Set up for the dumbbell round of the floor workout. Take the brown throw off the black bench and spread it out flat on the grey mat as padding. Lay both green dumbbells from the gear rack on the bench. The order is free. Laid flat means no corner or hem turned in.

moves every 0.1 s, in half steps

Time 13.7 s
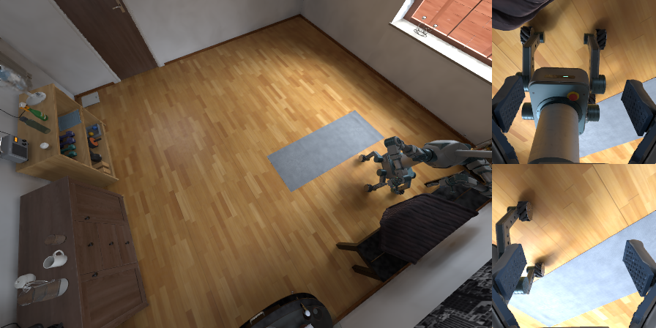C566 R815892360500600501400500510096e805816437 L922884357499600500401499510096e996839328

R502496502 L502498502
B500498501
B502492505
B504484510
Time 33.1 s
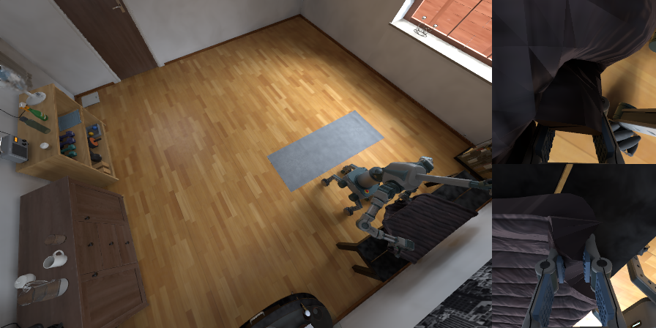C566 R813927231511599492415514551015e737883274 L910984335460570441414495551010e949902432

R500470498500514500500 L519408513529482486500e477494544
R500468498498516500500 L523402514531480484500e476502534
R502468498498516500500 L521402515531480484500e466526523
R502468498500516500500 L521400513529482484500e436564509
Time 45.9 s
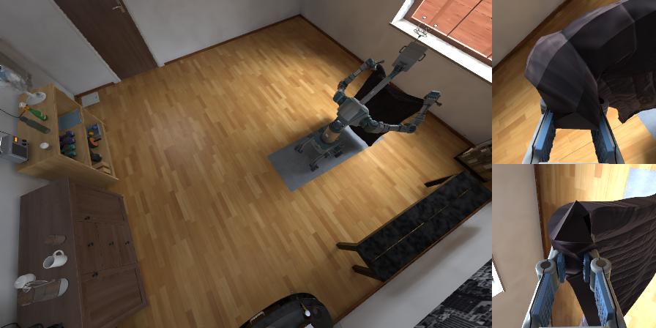C566 R948836564558576531438565456014e889849496 L868840705578555530499549413009e785878681

hold
hold
hold
hold
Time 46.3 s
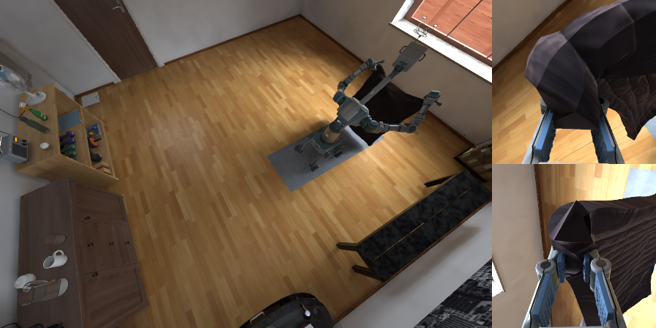C566 R948836564558576531438565456014e889849496 L868840705578555530499549413009e785878681

hold
hold
hold
hold
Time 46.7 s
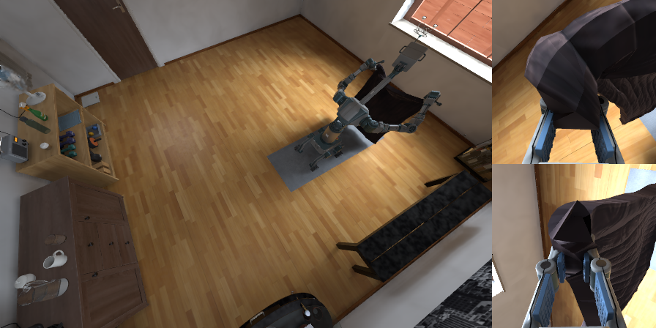C566 R948836564558575531438565456014e889849496 L868840705578555530499549413009e785878681

hold
R494506496 L494506498500498500500
R492520495498498502500 L492522497498498502500
R487540491496498506500 L488544497494498506500
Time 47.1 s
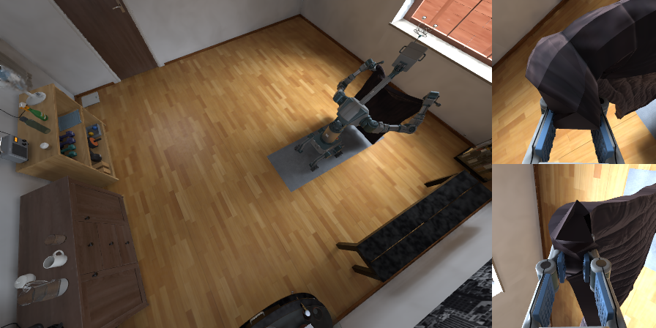C566 R948839564557576531438565456014e889850495 L868843705577556530499549413009e784880681

R483556489497498508500 L484562495493498509500
R473572484495500508500 L473576490493498513500
R464580479495500510500 L465584485491498513500
R454582473495498512500e487544457 L454586479491498513500
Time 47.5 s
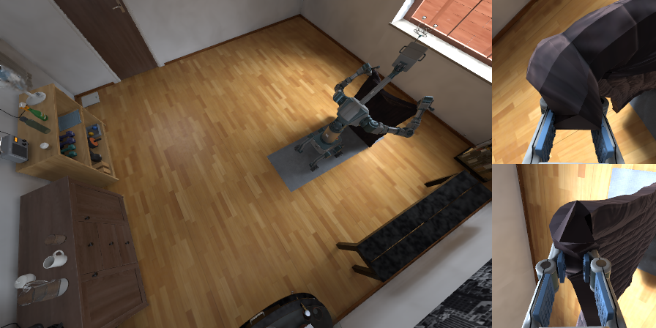C566 R943854561552580529434559454014e888860488 L863860703572563528496544410009e777889680

R448580470495498512500e482540449 L446582474491500513500
R441578466493500511500 L440578468491500513500
R439578464493500511500 L437578466493500511500
R437576464495500512500 L437578466493500511500
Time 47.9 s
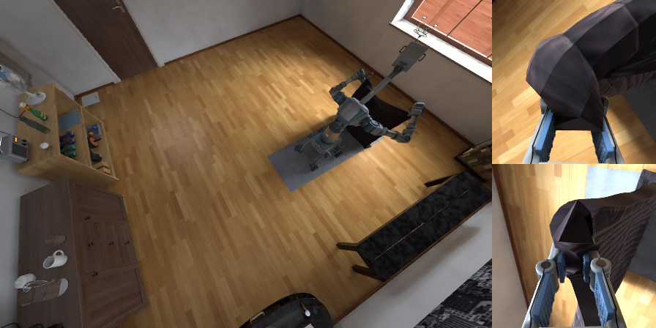C566 R931872554546585526430553451014e883868476 L852878697566570526494540408009e765901678

R437576464495500512500 L435576467493502513500
R437578466493500513500 L435576465491502513500
R439578466493500511500 L437578466491500511500
R442580468495500510500e469514454 L442580468493500511500
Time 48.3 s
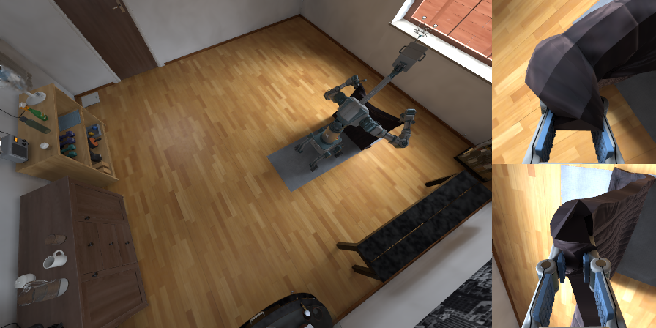C566 R918890547540589522427545449014e876874465 L839895689561576522490535407009e750911673

R448582470495500510500e471510458 L446582472493500513500
R458586477495500510500e474514468 L458586479493500511500
R471592484495500508500 L471592484493500509500
R481596489496500506500 L483594491493500509500
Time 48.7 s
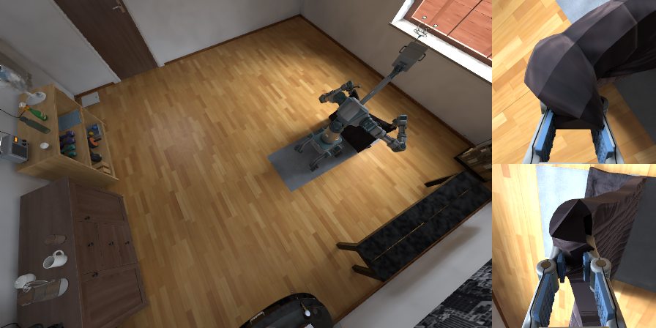C566 R909909542534592519424539448014e870876457 L830915685555581519488530405009e736918665

R489600493496500506500 L492598495495500508500
R494602494496500506500 L496600498495500508500
R494600496498500504500 L496600498495500508500
R494600496498500504500 L496600498494500506500
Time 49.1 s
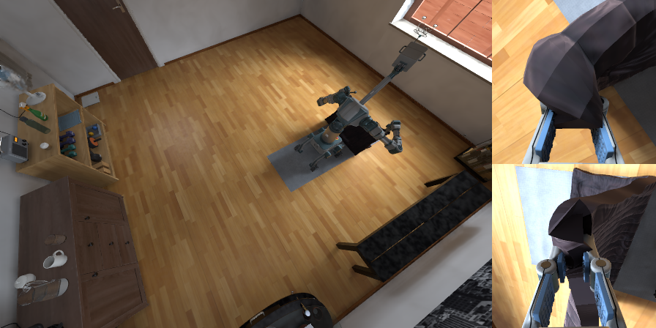C566 R908932541530594517422534447014e867883456 L829938684549586516486526404009e731923658

R496600496496500504500e495534512 L496600498494500506500
R494600498496500504500 L496598498494500506500
R496598498498500504500 L496598498495500508500
R494600496498500506500 L496598496497500508500
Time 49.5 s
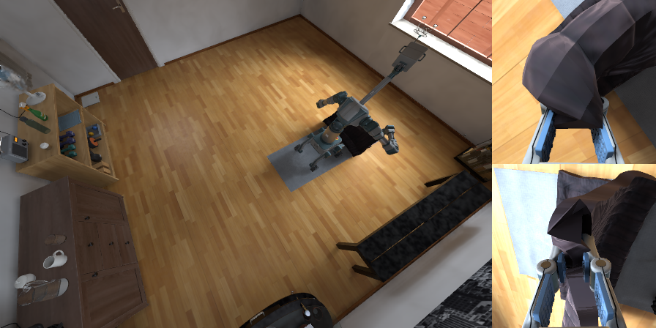C566 R907955541527595515421531446014e865891458 L829960684544589513485521403009e730927652

R494598496496500504500 L498596496496500506500
R494588498496500504500 L498586498494500506500
R496574498e498530524 L498572500
R498552498 L498550500498500504500
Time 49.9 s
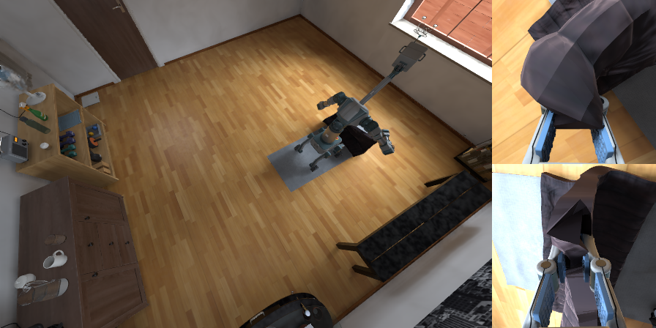C566 R906975540523596513420527446014e863899462 L829980684540591510484518403009e732930648

R500530498500500502500 L496530498
R498512498 L498510498
L498502500498500500500
hold
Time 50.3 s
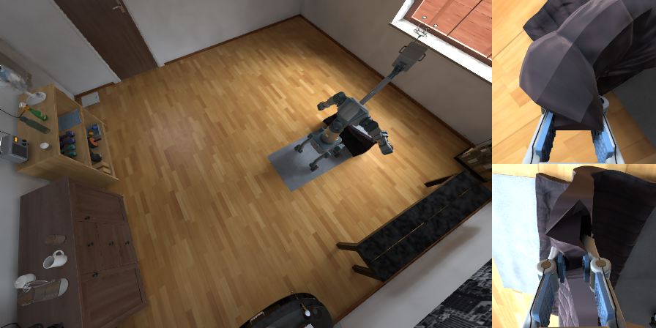C566 R906980540523596513420526446014e862901463 L829985684539592510484518403009e733931647

hold
hold
hold
R500494500 L498494500
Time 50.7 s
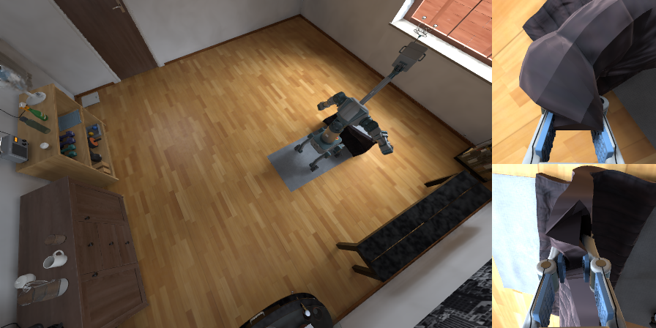C566 R906980540523596513420526446014e862901463 L829985684539592510484518403009e733931647

R500494502 L498494502
R498494502
L498494500
hold
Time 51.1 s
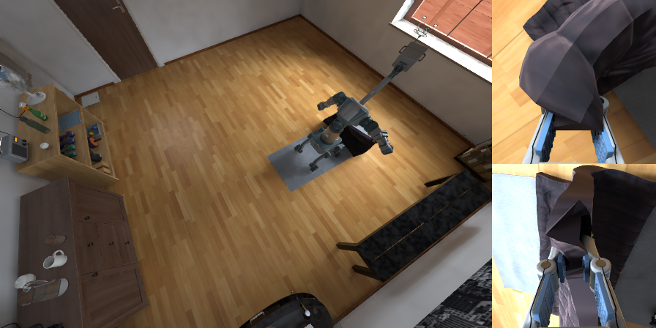C566 R906980540523596513420526446014e862901464 L828985684539592510484518403009e733931647

hold
hold
hold
hold
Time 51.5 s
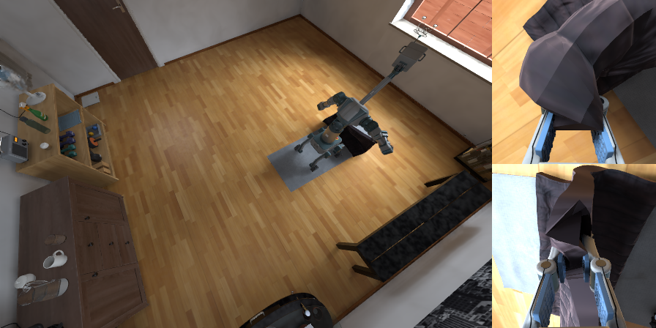C566 R906980540523596513420526446014e862901464 L828985684539592510484518403009e733931647

hold
B497500501
B491500501
B483500500
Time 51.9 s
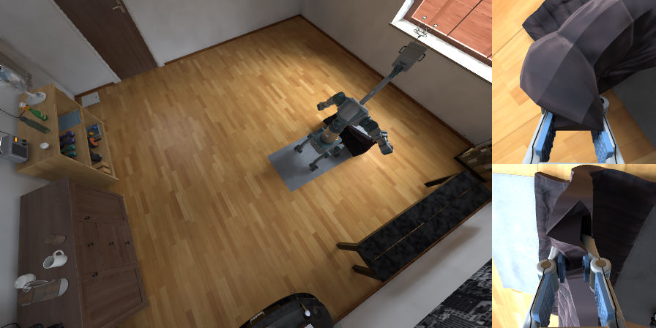C566 R904980540523597513420526446014e861901463 L827985684539592510484517403009e732931646

B475501500
B468501500
L498496500 B462500500
B457500500
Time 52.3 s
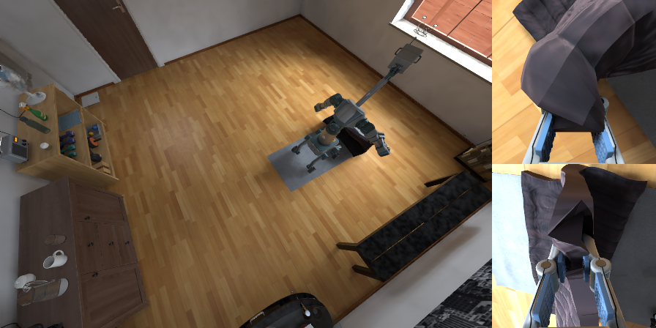C566 R893979534523596513420526446014e850901457 L815985677539592510484517403009e720931640

B451500500
B445501500
B440501500
B436501500
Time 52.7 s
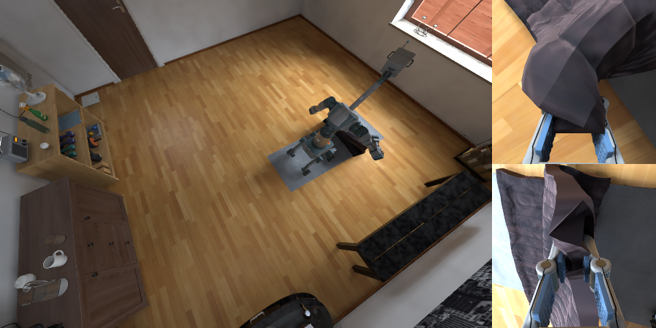C566 R873980522523596513420526446014e830901446 L795985666539592510484518403009e700931629

B433500500
B431500500
B429501500
B427501500
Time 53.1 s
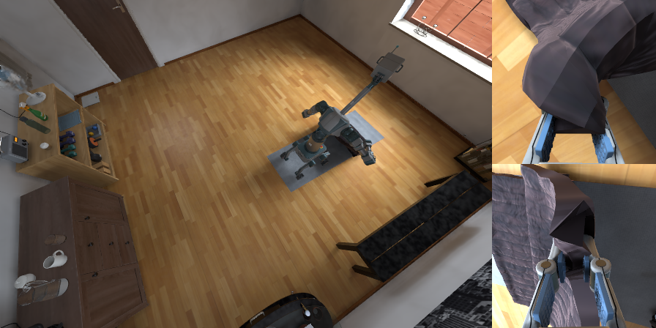C566 R847980508523596513420526446014e804901431 L770985652539592510484518403009e674931614

B426501500
B427501500
B428501499
B430500500
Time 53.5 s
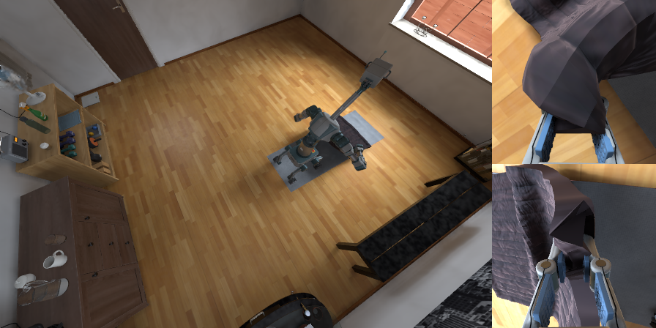C566 R819980492523596513420526446014e776901416 L742985636539592510484518403009e647931599

B432500500
B436501500
B440501500
B444501500
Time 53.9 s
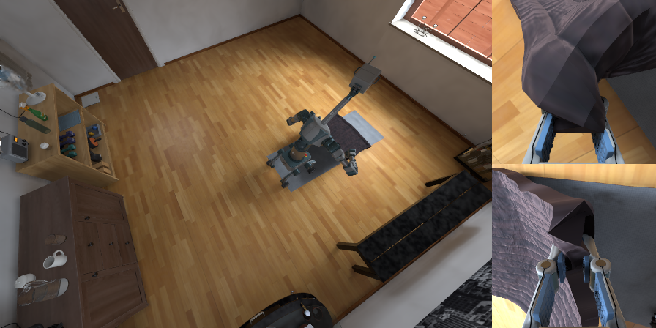C566 R795979479523596513420527446014e752901402 L718985623539592510484518403009e623931585

B449500500
B455500500
B461500500
B468501500
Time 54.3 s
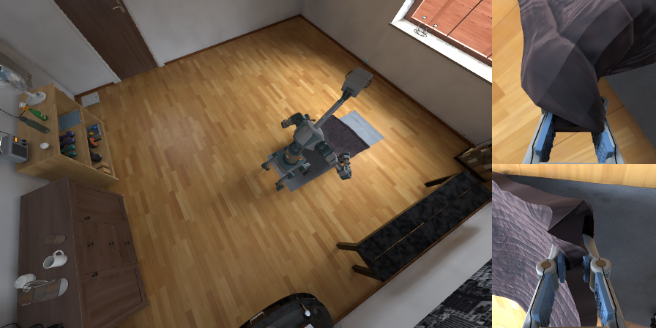C566 R778980469523596513420526446014e734901392 L700985613539592510484518403009e605931575

B474501500
B481500500
B489500500
hold
